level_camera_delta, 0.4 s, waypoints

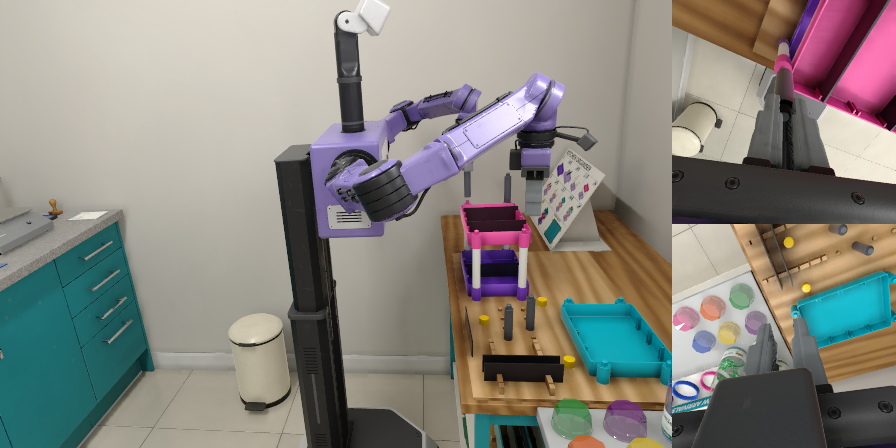R 357 334 938, 0 100 0, 34 0 94, 18. L 379 399 1555, 0 100 0, 9 0 -100, 11. Base. Camera 1550, -3 33 94, 100 9 0

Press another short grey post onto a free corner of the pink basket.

R500500500500500500500 L500513503500500500489 B500500500
